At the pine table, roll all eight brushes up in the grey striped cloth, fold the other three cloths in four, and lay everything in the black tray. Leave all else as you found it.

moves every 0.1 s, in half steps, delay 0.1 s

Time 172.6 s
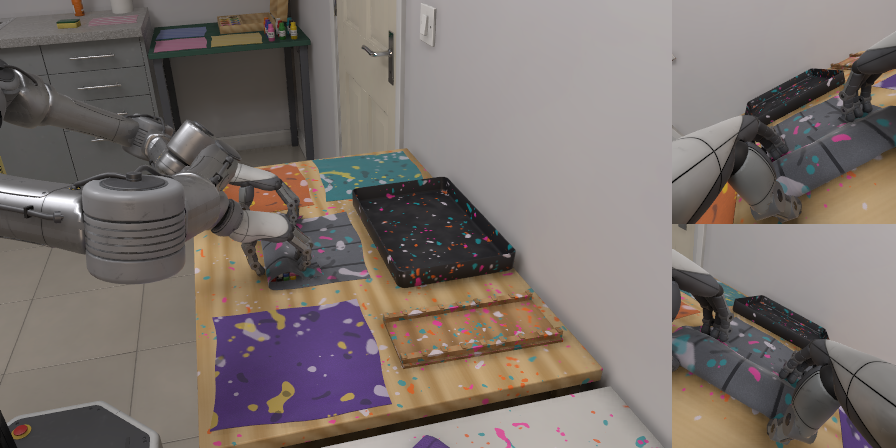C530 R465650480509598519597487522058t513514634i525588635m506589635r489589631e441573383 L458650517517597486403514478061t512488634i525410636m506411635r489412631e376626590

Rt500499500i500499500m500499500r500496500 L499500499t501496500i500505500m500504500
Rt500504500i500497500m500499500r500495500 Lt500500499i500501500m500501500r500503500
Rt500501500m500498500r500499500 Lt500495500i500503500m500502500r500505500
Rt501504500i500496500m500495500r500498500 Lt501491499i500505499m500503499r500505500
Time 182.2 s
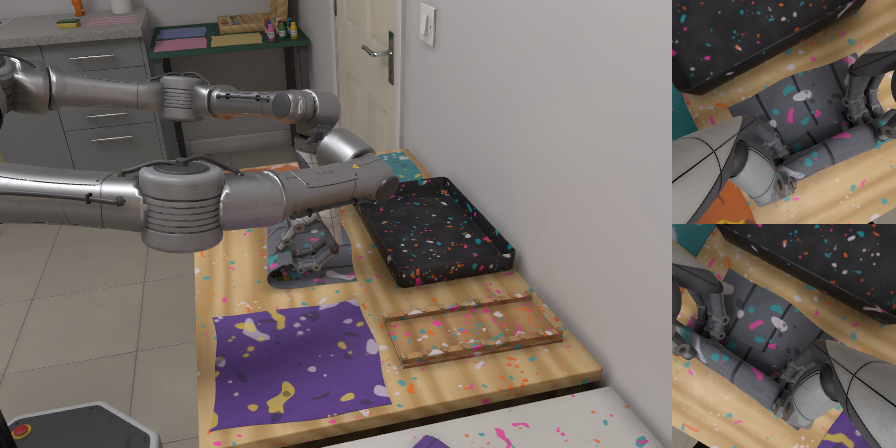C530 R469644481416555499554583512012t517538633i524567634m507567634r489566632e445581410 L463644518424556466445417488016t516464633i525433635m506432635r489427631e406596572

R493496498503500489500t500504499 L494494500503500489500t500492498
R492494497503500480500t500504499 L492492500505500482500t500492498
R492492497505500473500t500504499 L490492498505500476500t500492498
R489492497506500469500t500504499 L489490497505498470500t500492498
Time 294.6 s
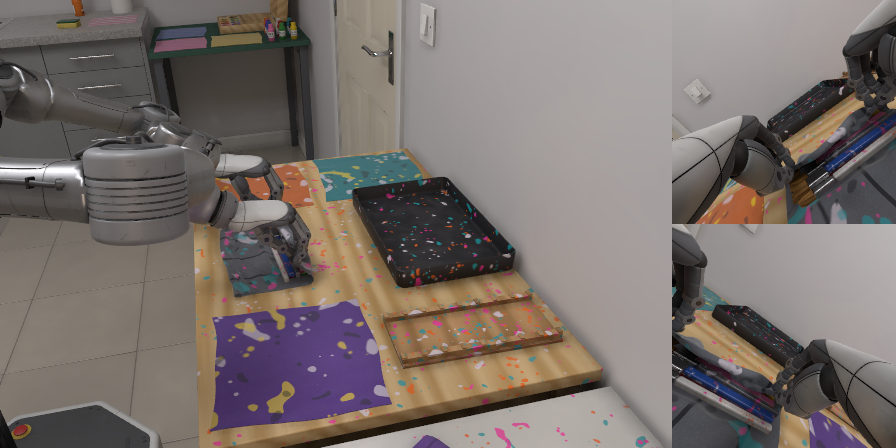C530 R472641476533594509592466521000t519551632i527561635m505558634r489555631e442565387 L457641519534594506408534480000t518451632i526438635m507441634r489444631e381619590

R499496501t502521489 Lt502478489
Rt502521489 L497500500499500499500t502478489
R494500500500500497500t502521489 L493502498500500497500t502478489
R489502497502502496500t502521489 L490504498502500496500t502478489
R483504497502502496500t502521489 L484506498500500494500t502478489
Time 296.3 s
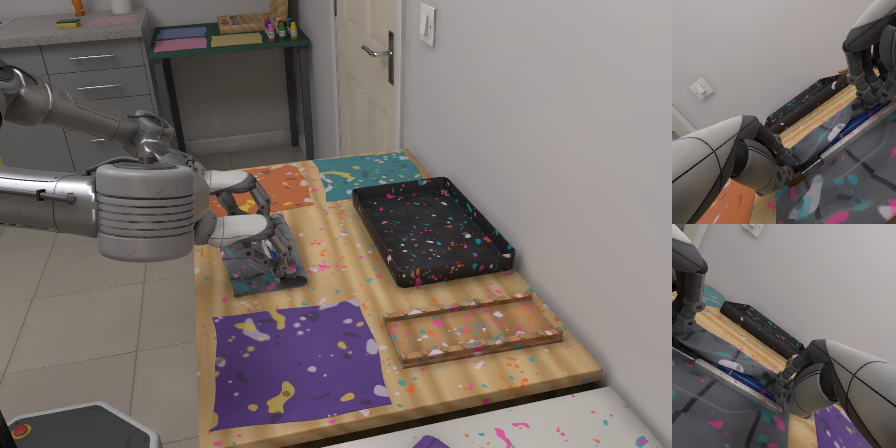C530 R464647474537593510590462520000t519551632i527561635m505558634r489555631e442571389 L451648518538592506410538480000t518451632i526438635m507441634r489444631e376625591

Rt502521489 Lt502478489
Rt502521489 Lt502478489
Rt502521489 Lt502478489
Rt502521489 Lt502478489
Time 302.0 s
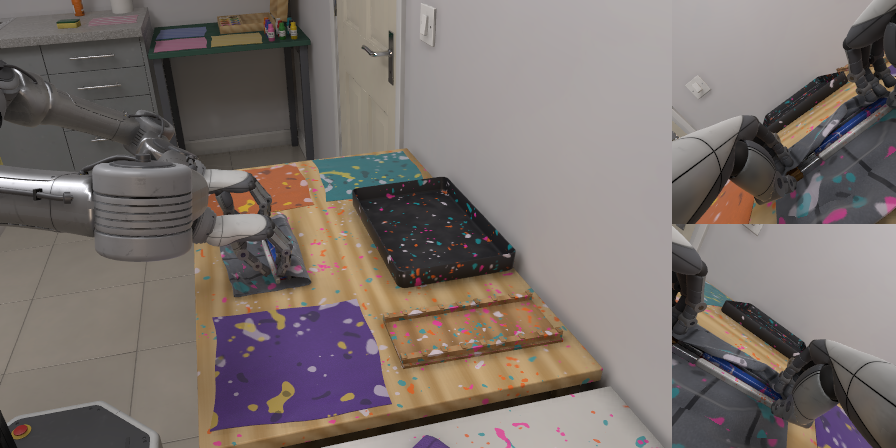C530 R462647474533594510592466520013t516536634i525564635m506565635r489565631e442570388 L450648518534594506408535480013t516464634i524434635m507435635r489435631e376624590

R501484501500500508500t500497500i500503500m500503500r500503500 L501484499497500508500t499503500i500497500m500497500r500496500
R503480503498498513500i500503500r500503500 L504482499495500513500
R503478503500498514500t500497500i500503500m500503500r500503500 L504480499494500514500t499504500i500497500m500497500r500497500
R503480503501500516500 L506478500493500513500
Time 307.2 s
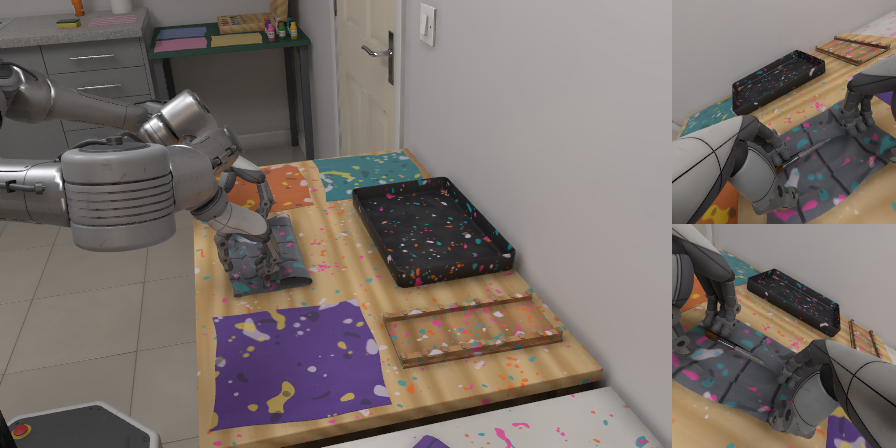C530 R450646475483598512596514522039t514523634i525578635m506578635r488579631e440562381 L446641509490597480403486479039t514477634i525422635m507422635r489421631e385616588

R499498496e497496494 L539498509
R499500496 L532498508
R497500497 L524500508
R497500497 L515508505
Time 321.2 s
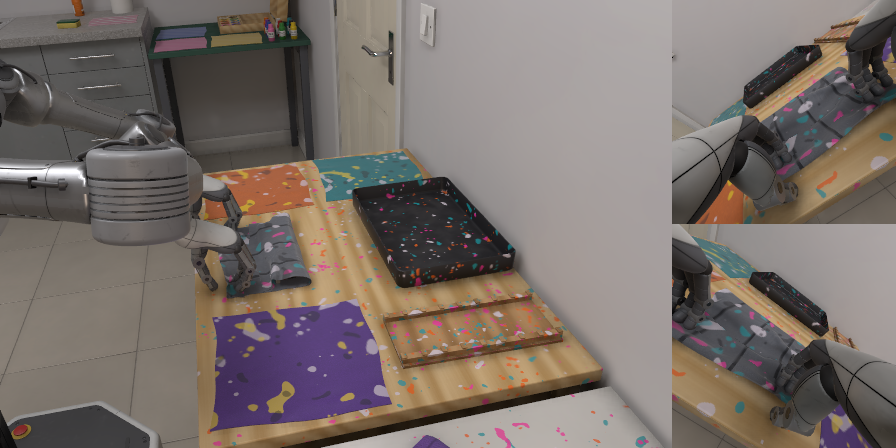C530 R441651469502600502598498522028t515528634i525573635m507573635r489574631e442566388 L429651513502600499402502478028t515472634i525427635m507427635r489426631e377624590

R499504499 L500504500t500501500
hold
Ri500499500m500499500r500499500 Lt500499500i500502500m500502500r500501500
Rt500502500r500496500 Lt500496500m500501500r500505500
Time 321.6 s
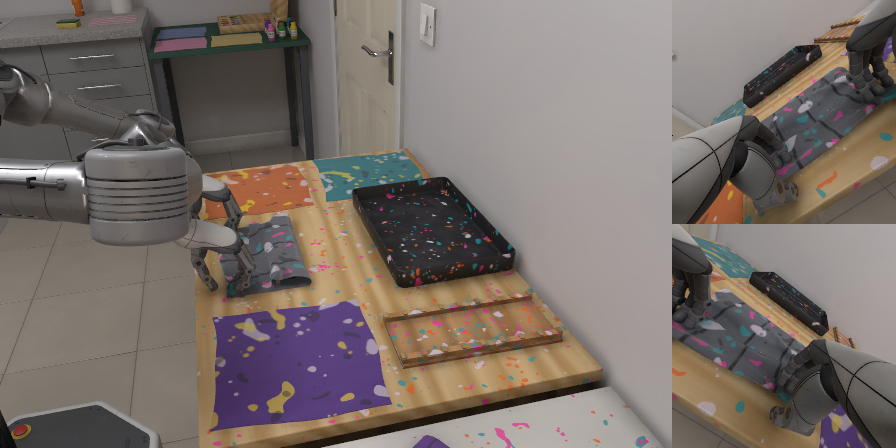C530 R441651469502600502598498521028t515529634i525573635m507573635r489574631e442566388 L429651513502600499402502478028t515472634i525427635m507427635r489426631e377624590

Rt500507499i499496500m500498500r500494500 L497502500t501491498i500504499m500502499r500506500
Rt501513497i499494498m500497499 Lt500499500i501500500m500501500r501500500
Rt501514497i499493498m500496499r500497500 Lt500499500i500501500m500501500r500499500
R497502500t501513496i499493498m500495499r500498500 Lt499500500r500501500
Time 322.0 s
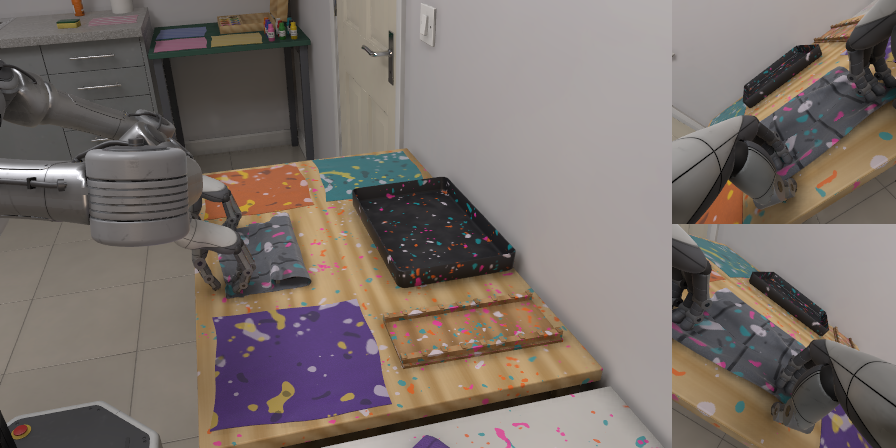C530 R441652469502600502598498521017t516537632i524568634m506570634r489568631e442566388 L429651513502600499402502478021t516467634i525430635m507429635r489430631e377624590

Rt500507498r500498500 L497502500t500495499i499503499m500501500r500504500
R496502498t498489503i501505502m500502501r500503500 L496504498t501490498i499505499m500502500r500504500
Rt498490503i501506502m500502501r500501500 Lt500492498
R499504499t498495502i501503501m500501501r500498500 Lt499505501i501498501m500500501r500497500
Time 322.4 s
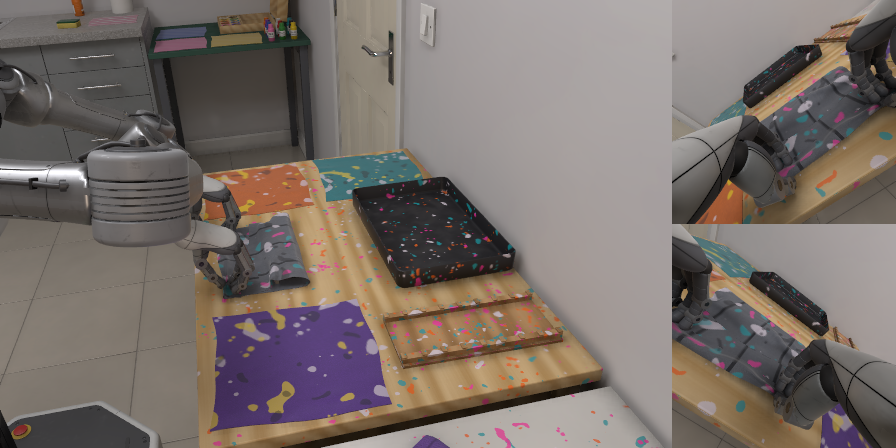C530 R441652469502600502598497522011t517539632i524565634m506568634r489568631e442566388 L429651513502600499402502478013t517462633i524433634m507431634r489433631e377624590

Rt499495502i501503501m500501501r500500501 Lt499507502i501497501r500498500
Rt499498501m500502501r500499500 Lt499504502i501498501r500501500
R497504500t500502500i500499500m500500501r500498500 Lt500496499i500502500m500501500r500504500
Rt500505499i499497500m500499500 L500506500t499503501i500500501m500501501r500499500
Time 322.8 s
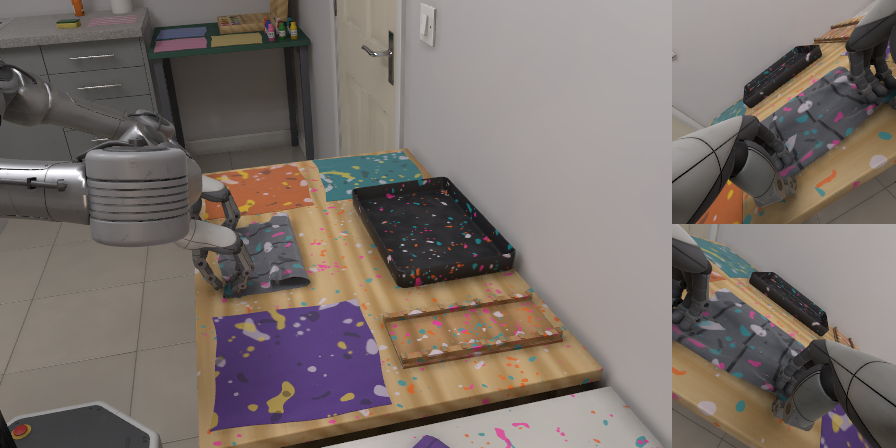C530 R441652469502600502598498521015t516537633i525567635m506568634r489567631e442566388 L429651513503600499402502478016t516464634i525432635m507431635r489433631e377624590

Rt500506499m500498500 Lt500502500i500501500r500499500
Rt500511496i499494498m500497499r500498500 L497504500t500501500m500499500r500501500
Rt500508498i500495499m500497500r500498500 Lt500496499i500502499m500501500r500505500
Rt498491502i501503501m500500501r500503500 L496502498t501491498i499504499
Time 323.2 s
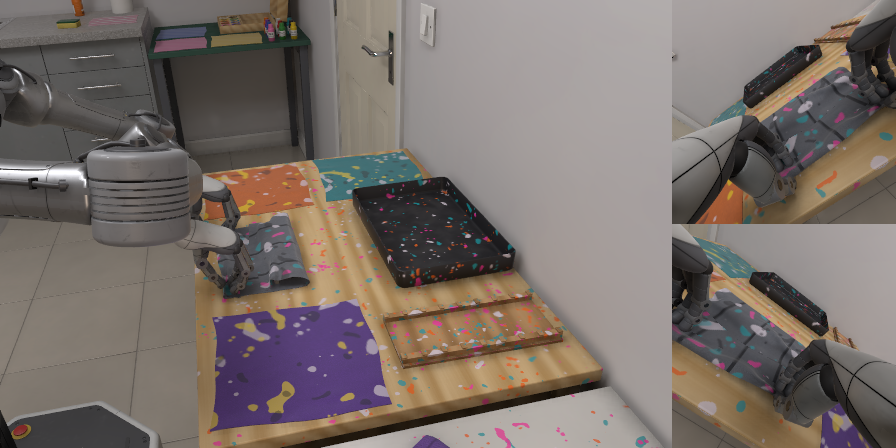C530 R441652469502600502598497521003t518545631i524563633m506566634r489564631e442566388 L429651513503600499402502478015t516464633i525434635m507432635r489433631e377624590

Rt498489504m500502502r500502500 Lt501488497i499506498m500503499
Rt498491503r500501500 L497502500t501484494i499509497m500504498
Rt500502500i500500501m500501501r500496500 L497504500t500489496m500504499r500501500
R497506497t500509498i499495499m500499500 Lt500494498i500504499m500502500
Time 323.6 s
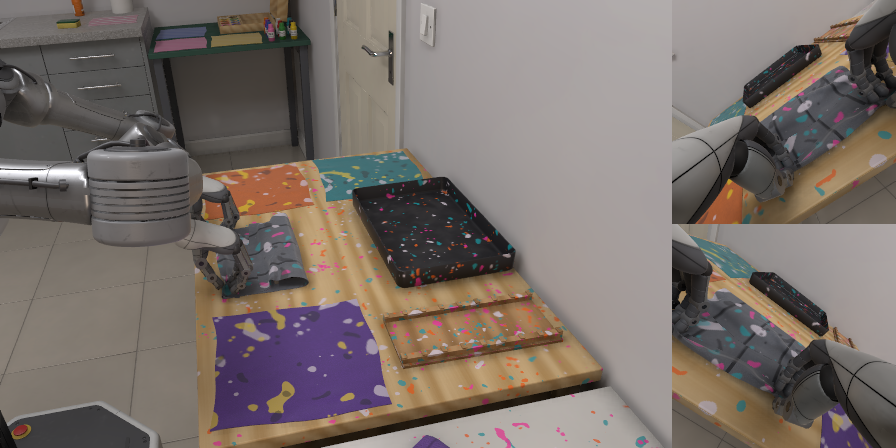C530 R441652469502600502598497521009t517540633i524564634m506566634r489565631e442566388 L429652513502600499402502478000t518453631i524439633m507436633r489437631e377624590

Rt500510497i499494499m500498500 Lt499495498
R499504499t500506498i500496499r500498500 Lt499497499i499503499r500501500
Rt499502499r500498500 Lt499496499
R496504498t499500500m500499500 Lt499496499i499504499m500501500r500501500
Rt499503499i500498499m500499500 Lt500492498i499506499m500502500
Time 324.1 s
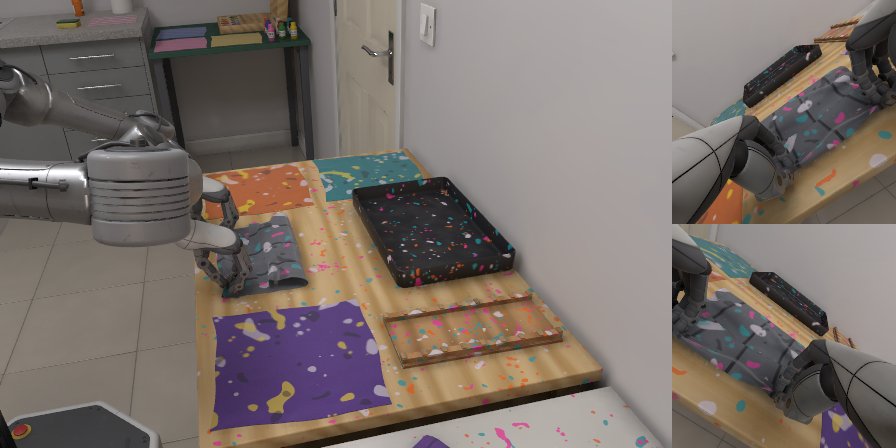C530 R441652469502600502598497521000t518547631i524560634m506564634r489561631e442566388 L429652513503600499402502478000t518454631i524439634m507436633r489438631e377624590

R496506498t500509497i499495498m500497499 L497504500t501486494i499509497m500504499r500501500
Rt500512495i499493497m500496499 L496504498t501483493i499511496m500505499r500501500
Rt501516493i499491497m500495499 Lt501482491i499513495m500505498r500502500
Rt501516493i498490496m500496499r500499500 L496502498t501482492
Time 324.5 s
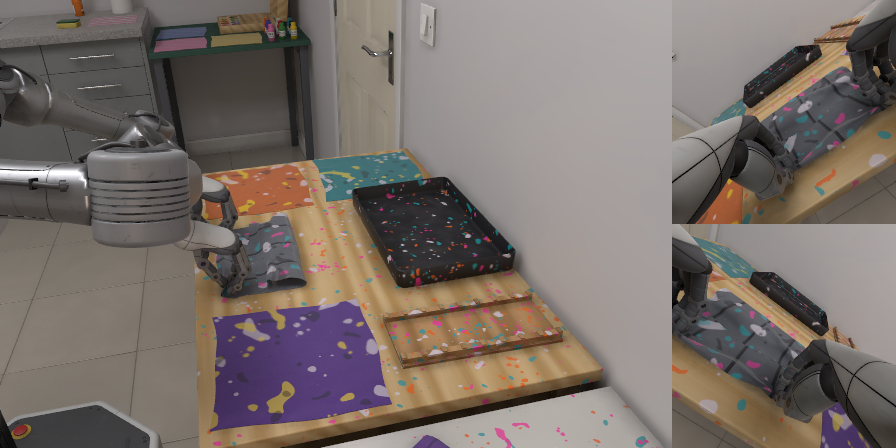C530 R441652469502600502598497521000t519550631i524560633m506561633r489560631e442566388 L429652513503600499402502478000t518453631i524439634m507439633r489439631e377625590

R496504498t501516492i498489496m500496499 Lt501481491i498514495m499504499
Rt501516492i498487495r500498500 L499504499t501481491r500501500
Rt501516492m500497499 Lt501481491i497515494m500504499r500501500
Rt501516492 Lt502480491r500502500
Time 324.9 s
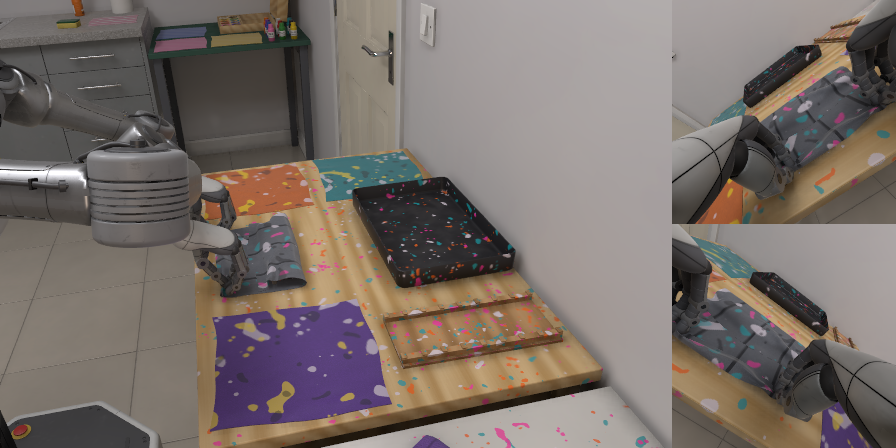C530 R440652469502600502598497521000t519552630i525560634m506558633r489559631e442566388 L428652513503600499403502478000t518452631i526439635m506441633r489441631e377625590

Rt501516492r500499500 Lt502480491
Rt501516492i497486495 Lt502480490i497515494m500504498
Rt501516492 Lt502480490
Rt501516492 Lt502480490
Rt501516492m500498499r500499500 Lt502480490i496516494
Rt501517492i498485494 L499504499t502480490
Rt501517492 Lt502480490
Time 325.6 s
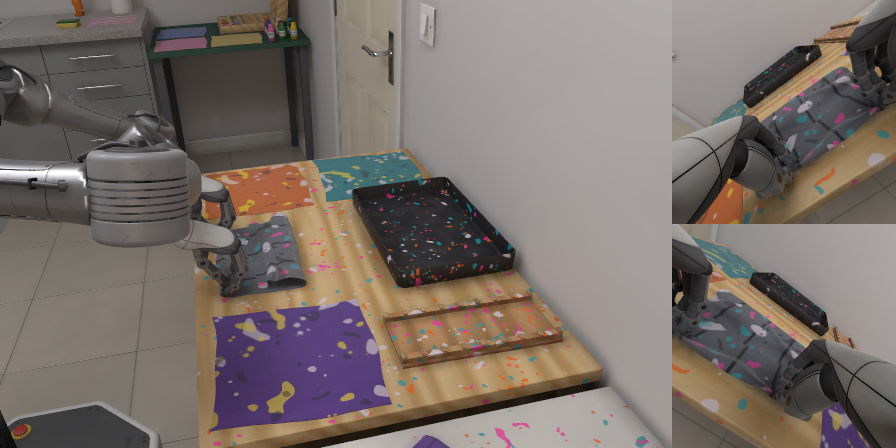C530 R440652469502600502598497521000t519552630i524560634m507557632r489557631e442566388 L428651513503600498402502478000t518452631i525439635m507441633r489443631e377625590

Rt501517492 L499504501t502479490
Rt501517491m499497499 Lt502479490
Rt501517491 Lt502479490r500501500
R500502500t501517491 L499500501t502479490
R500496500t501517491 L500496500t502479490m499505498
R501490501t501517491 L501490501t502479490i498517493
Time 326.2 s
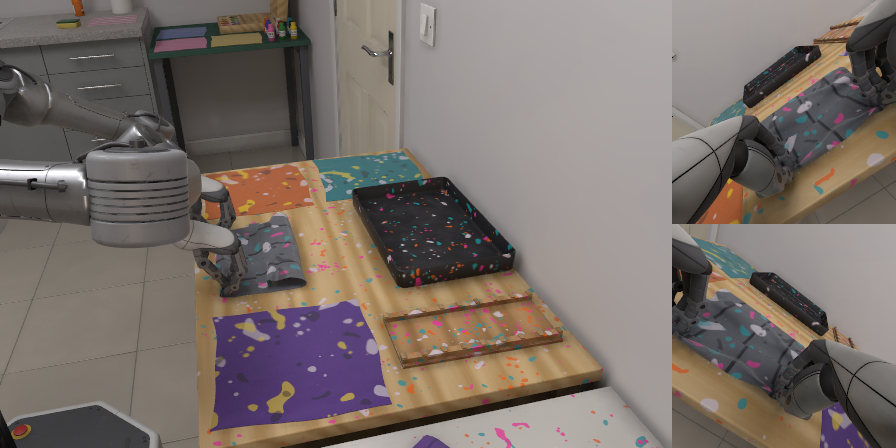C530 R440651469502600502598497521000t519553630i525560635m506556632r489557631e442566388 L428651513503600498402502478000t518452632i524439635m507441633r489444631e377625590

R503484500t501517492r500499500 L501482501t502479490
R503478500500500503500t501517492 L503478500500500503500t502479490i497517493
R504476502t501517492i497484494 L506476500t502479490
R508476503500498506500t501517491 L510476502500500506500t502479490
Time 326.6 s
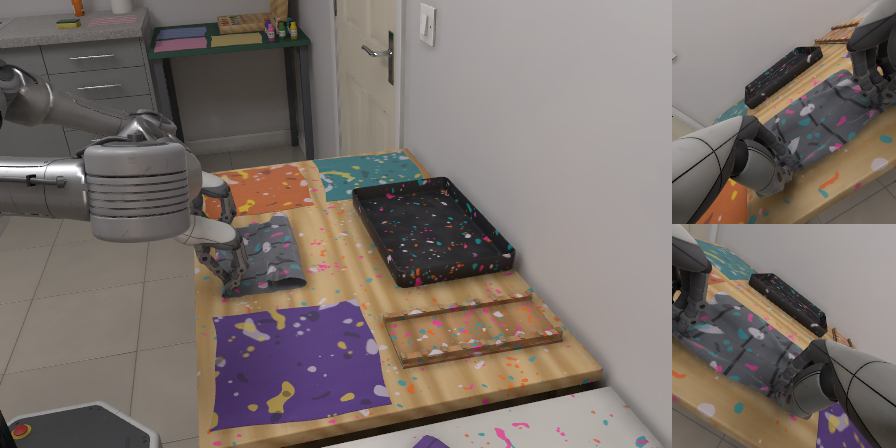C530 R441649469501600502598498521000t519553630i525561635m506555632r489556631e442564387 L429649513502600498402501478000t519451632i526439635m506442633r489444631e378623590

R510476502498498507500t501517491i497483493 L511476503498500507500t502479490
R508482500t498492504i500497500m501503503r500497500 L508482500t502479490r500501500
R503492500500500503500t498493504i500495500m501501503r500499500 Lt502479490i496518493m500505498
Ri500494500m501500503 Lt502479490
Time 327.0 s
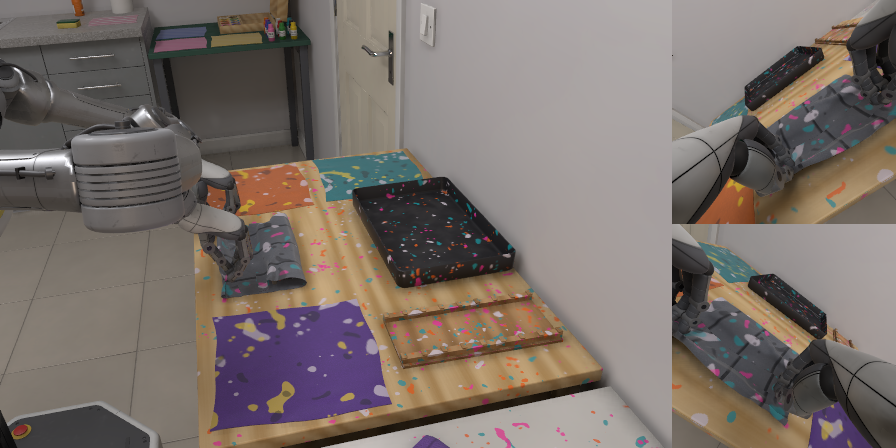C530 R443644470498600501597502522000t519552631i525561636m506556633r489555631e441560386 L431644514498600498402497478000t519450632i526439635m506442633r489444631e381620589

Rt500501500i499496499m500500501r500501500 Lt502479490
Rt500504499i499496499m500499500 Lt502479489m500506498
Rt500503499 Lt502478489i497519492
Rt500503499i500496499 Lt502478489r500501500
Lt502478489
Rt500503499 Lt502478489
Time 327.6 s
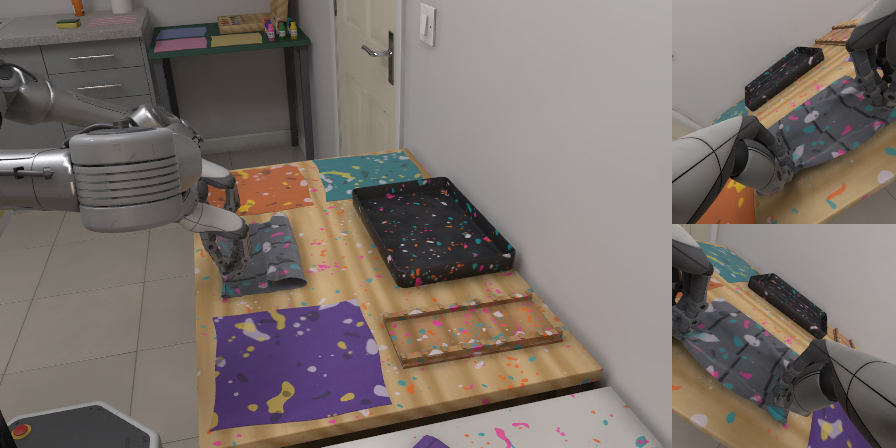C530 R443644470497600501597503522000t518547634i525558636m507556635r489555631e441560385 L431644513498600498402497478000t518451632i524439636m506442634r489445631e381620589

Rt500503499 Lt502478489
Rt500503499 Lt502478489
Rt500503499 Lt502478489
Rt500503499 Lt502478489
Rt500503499 Lt502478489
Rt500503499 Lt502478489
Rt500503499 Lt502478489
Rt500503499 Lt502478489
Rt500503499 Lt502478489
Rt500503499 Lt502478489
Rt500503499 Lt502478489
Rt500503499 Lt502478489
Rt500503499 Lt502478489
Rt500503499 Lt502478489
Rt500503499 Lt502478489
Rt500503499 Lt502478489
Rt500503499 Lt502478489
Rt500503499 Lt502478489
Rt500503499 Lt502478489
Rt500503499 Lt502478489
Rt500503499 Lt502478489
Rt500503499 Lt502478489
Rt500503499 Lt502478489
Rt500503499 Lt502478489
Rt500503499 Lt502478489
Rt500503499 Lt502478489
Rt500503499 Lt502478489
Rt500503499 Lt502478489
Rt500503499 Lt502478489
Lt502478489
Lt502478489
Lt502478489
Lt502478489
Lt502478489
Lt502478489
Lt502478489
Lt502478489
Lt502478489
Lt502478489
Lt502478489
Lt502478489
Lt502478489
Lt502478489
Lt502478489
Lt502478489
Lt502478489
Lt502478489
Lt502478489
Lt502478489
Lt502478489
Lt502478489
Lt502478489
Lt502478489
Lt502478489
Lt502478489
Lt502478489
Lt502478489
Lt502478489
Lt502478489
Lt502478489
Lt502478489
Lt502478489
Lt502478489
Lt502478489
Lt502478489
Lt502478489
Lt502478489
Lt502478489
Lt502478489
Lt502478489
Lt502478489
Lt502478489
Lt502478489
Lt502478489
Lt502478489
Lt502478489
Lt502478489
Lt502478489
Lt502478489
Lt502478489
Lt502478489
Lt502478489
Lt502478489
Lt502478489
Lt502478489
Lt502478489
Lt502478489
Lt502478489
Lt502478489
Lt502478489
Lt502478489
Lt502478489
Lt502478489
Lt502478489
Lt502478489
Lt502478489
Lt502478489
Lt502478489
Lt502478489
Lt502478489
Lt502478489
Lt502478489
Lt502478489
Lt502478489
Lt502478489
Lt502478489
Lt502478489
Lt502478489
Rt500503499 Lt502478489
R499498501t500501500i499498499m500501500r500502500 L500496500t502478489
R496496504503500500500t500499500m500500499 L500494500497500500500t502478489
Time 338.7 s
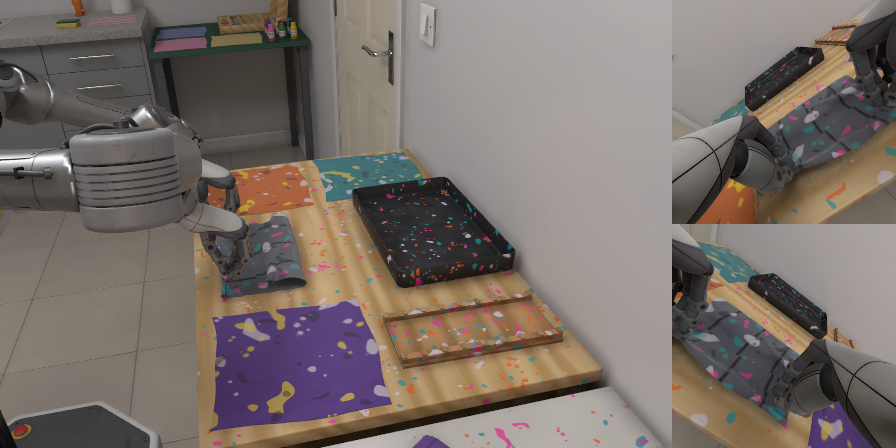C530 R443644470497600501597503522000t518547634i526558636m507556635r489555631e441560385 L431644513498600498402497478000t518451632i524439636m506442634r489446631e381620589

R493496507506500500500t499494500i500502499m500504500r500505500 L501492501496500498500t502478489
R491496508507500499500t500498500i500499499m500501500r500501500 L501490501493500498500t502478489
R491496511508500500500t499495500i500503500m500503501r500504500 L504486502493500498500t502478489
R490494515510500502500t500498500i500502500m500501500r500502500 L506484503492500500500t502478489
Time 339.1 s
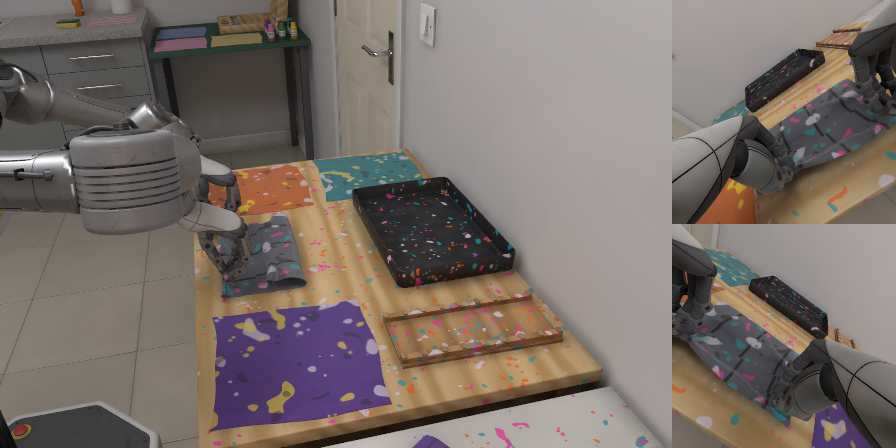C530 R442644471497600504597502522000t517543634i525558635m507559635r489559631e441560385 L432643513498600495402497478000t518451632i524439636m506442634r489446631e380620590

R490494515511502500500t499495500i500505500m500505500r500505500 L506484503490500498500t502478489
R490494513510502499500t500499500i500501500m500501500r500501500 L506484503490500498500t502478489
R490496513510500499500t499496500i500504500m500504500r500503500 L504486502493500498500t502478489
R491496511508500500500t500499500i500501500m500501500r500501500 L504486502493500498500t502478489
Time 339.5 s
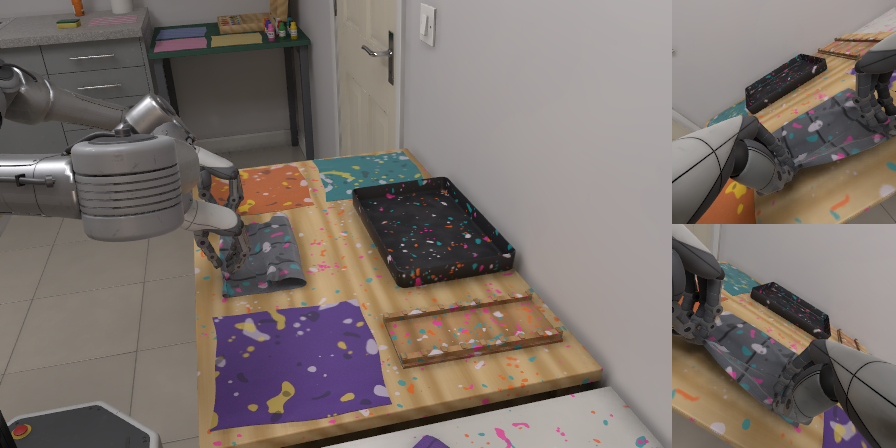C530 R440643474497599512598501522006t517540634i525562635m507562635r489562631e441562385 L434640514499599488402496478000t518451632i524439636m506442634r489446631e378620592

R494496508506500500500t499495500i500505500m500505500r500505500 L503490500t502478489
R494498506506500500500t499493500i500507500m500507500r500507500 L503494500496500498500t502478489
Rt498490500i500510500m500510500r500510500 L500496500t502478489
R497498500t498490500i500510500m500510500r500509500 Lt502478489
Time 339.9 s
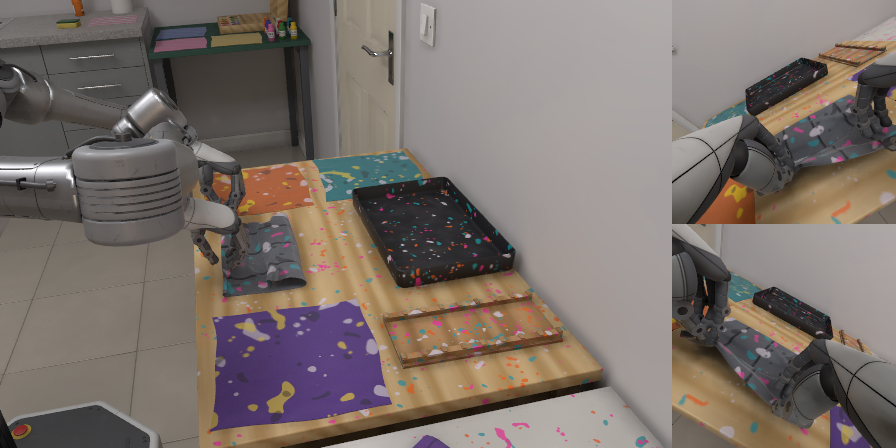C530 R439643477496599517598500522015t516535634i525566635m507566635r489567631e441563385 L435638514500599484402496478000t518451632i524439636m506442634r489446631e378619593

Rm500506500r500506500 Lt502478489
Ri500503500r500503500 Lt502478489
Rt500499500 Lt502478489
R500500506 Lt502478489
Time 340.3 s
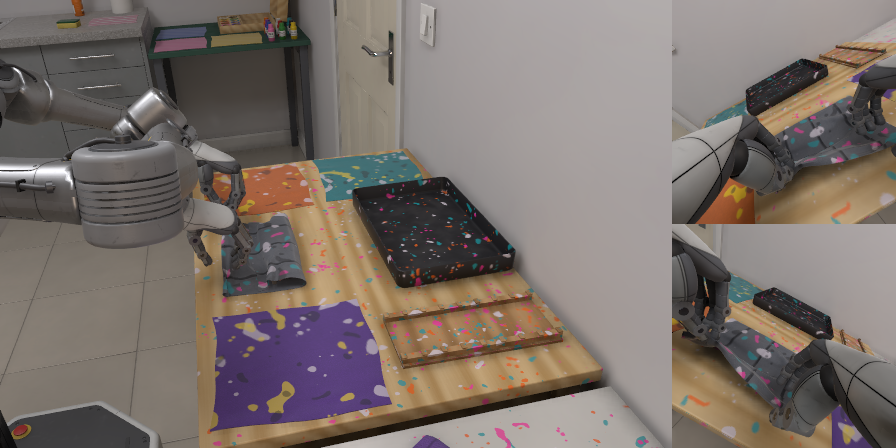C530 R439642477496598517598500522034t514526634i525576635m507575635r489576631e441563384 L435638514500599484402496478000t518451632i524439636m506442634r489446631e377619593

R500504511500500497500 Lt502478489
R500506517 Lt502478489
R501508518 Lt502478489
R501512513 Lt502478489
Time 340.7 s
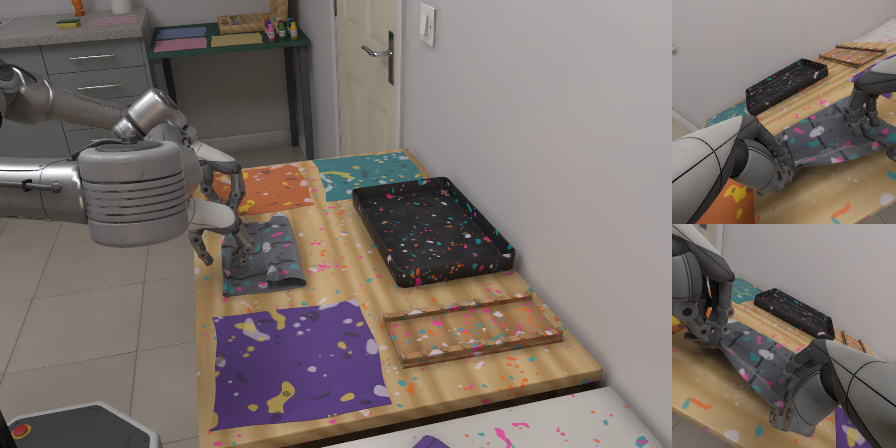C530 R439643479497598517598499522034t514525634i525576635m507575635r489576631e442565387 L435638514500599484402496478000t518451632i524439636m506442634r489446631e377619593

R498516507 Lt502478489
R498520504 Lt502478489
R497522503 Lt502478489
R499520501 Lt502478489
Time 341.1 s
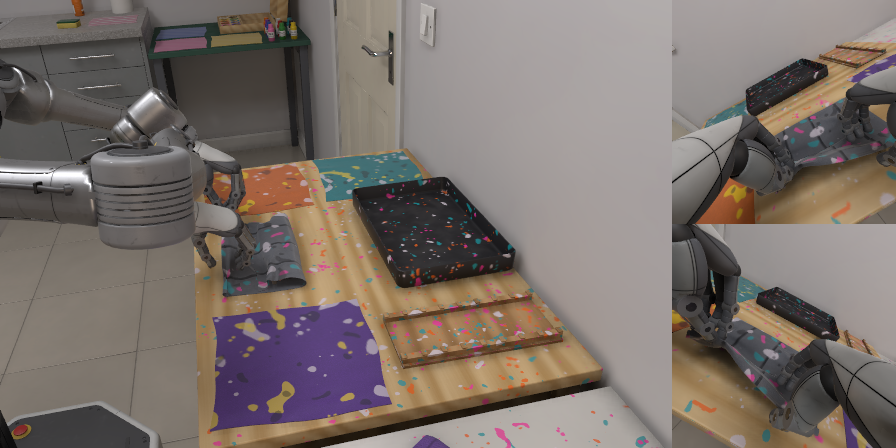C530 R440647481497598517598499522034t514525634i525576635m507575635r489576631e443567390 L435638514500599484402496478000t518451632i524439636m506442634r489446631e377619593

R499514501 Lt502478489
Lt502478489
R497502500 Lt502478489
Rt500502500i500499500m500499500r500498500 Lt502478489
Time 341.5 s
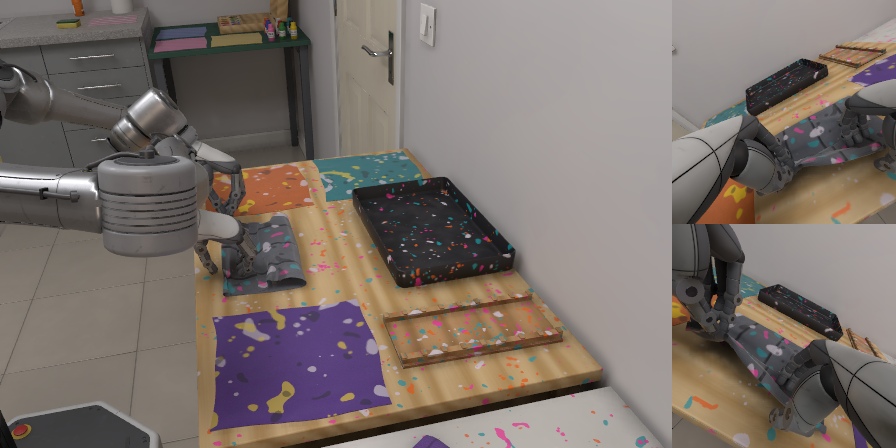C530 R440650482497598517598499522034t514525634i525576635m507575635r489576631e443570390 L435638514500599484402496478000t518451632i524439636m506442634r489446631e377619593

Rt500503500r500496500 Lt502478489
R499498499t501508498i499497499m500498499r500494500 Lt502478489
Rt500503500i500498500m500498500r500498500 Lt502478489
Rt500502500i500499500m500499500r500498500 Lt502478489
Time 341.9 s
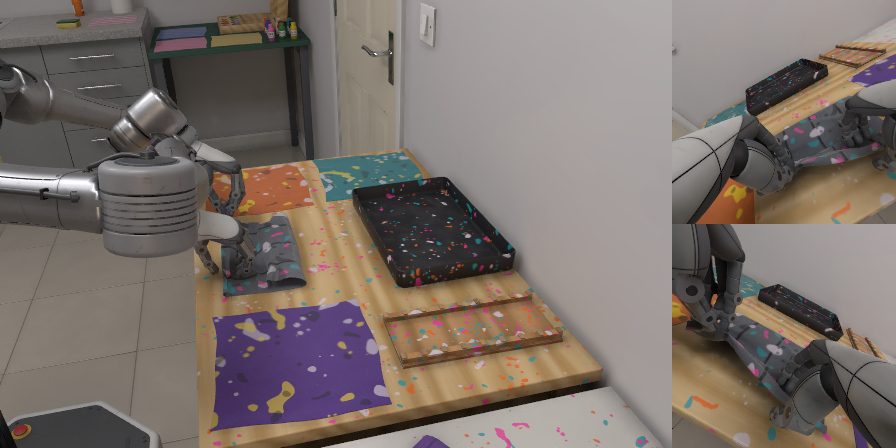C530 R440651482497598517598499522030t515529634i525574635m507574635r489572631e443570390 L435638514500599484402496478000t518451632i524439636m506442634r489446631e377619593

Rt500508499i500496500m500498500r500499500 Lt502478489
Rt500499500i500499500m500498500r500501500 Lt502478489
Rt500502499i500499500m500499500r500499500 Lt502478489
Rt499497501 Lt502478489
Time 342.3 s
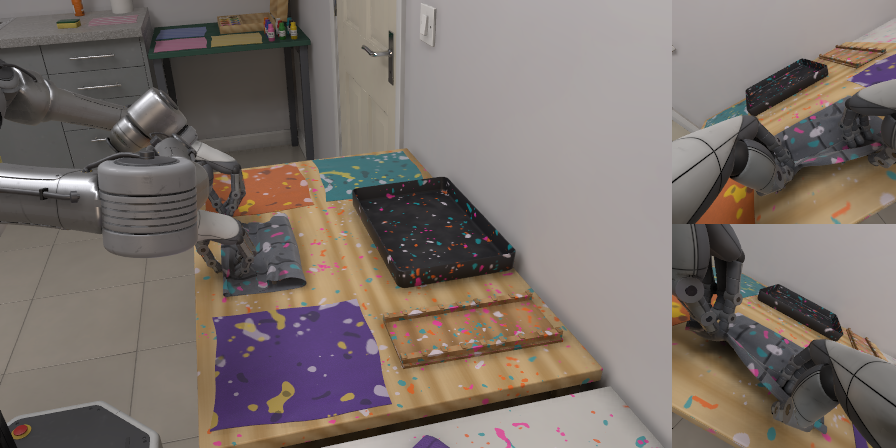C530 R440650482497598517598499522022t516534634i525571635m507572635r489571631e443570390 L435638514500599484402496478000t518451632i524439636m506442634r489446631e377619593

R496498498t500498500i500501500r500498500 Lt502478489
Rt500503500i500498500m500499500r500497500 Lt502478489
Rt500500501i500500501r500500499 Lt502478489
Rt500499500m500501500r500501500 Lt502478489
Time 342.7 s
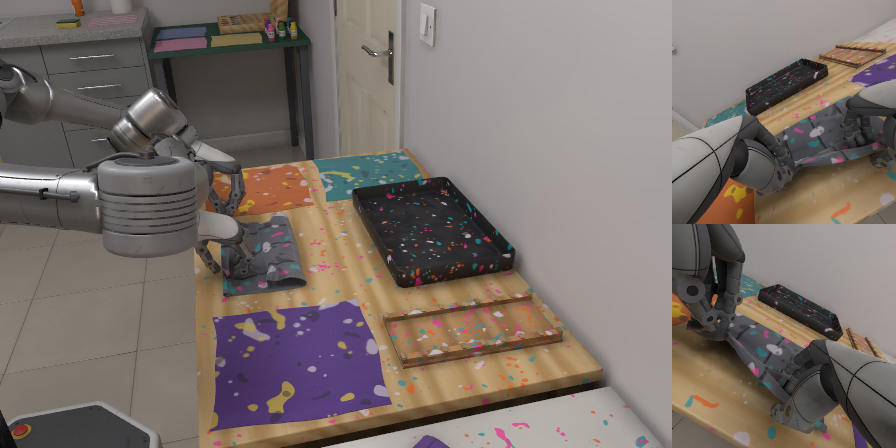C530 R439650481497598517598499522022t516533634i525571635m507571635r489569631e443570390 L435638514500599484402496478000t518451632i524439636m506442634r489446631e377619593

Rt500505499i500497500m500498500r500498500 Lt502478489
Rt500501500i500497500m500499500r500500501 Lt502478489
Ri500496499m500496500r500498500 Lt502478489
Rt500502500i500497499m500499500r500496500 Lt502478489
Rt500499500i500499500r500499500 Lt502478489
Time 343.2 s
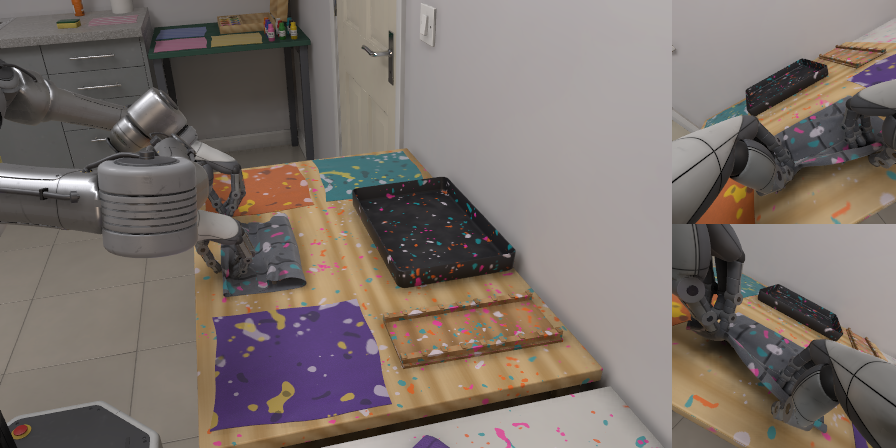C530 R439650481497598517598499522019t516534634i525568636m507570635r489568632e443570390 L435638514500599484402496478000t518451632i524439636m506442634r489446631e377619593

R496498498t500501500i500498500m500497500r500499500 Lt502478489
Rt500502500i499500500m500499500r500498500 Lt502478489
Rt501510497i499496498m500497499r500497500 Lt502478489
Rt500501500i500499500m500499500r500499500 Lt502478489
